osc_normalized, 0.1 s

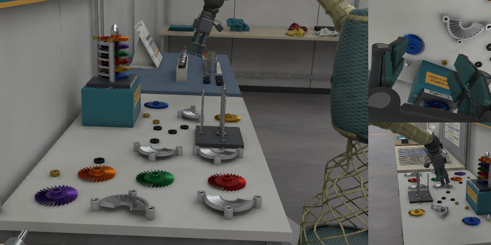R 773 -2 266, 28 10 -95, -35 94 -1, 73. Base. Camera 263 1955 579, 26 -92 -30, -96 -28 3

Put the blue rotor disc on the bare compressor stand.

[0.105, 0.002, -0.103, 0.030, -0.045, 0.063, -0.16, 0.000, 0.000, 0.000]
